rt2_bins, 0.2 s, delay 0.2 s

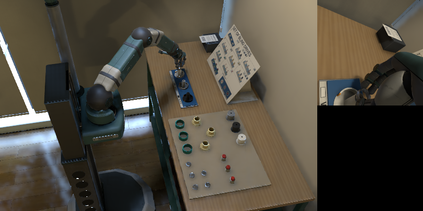R 549 503 86, 0 0 -100, 71 70 0, 18, tips 16 29 124, 24 62 126, 6 63 125. Base. Camera 120 -1072 1434, 13 68 -72, 98 -20 -1

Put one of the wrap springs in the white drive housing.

0 128 128 121 128 128 128 245 128 128 128 128 128 128 128 128 128 128 128 128
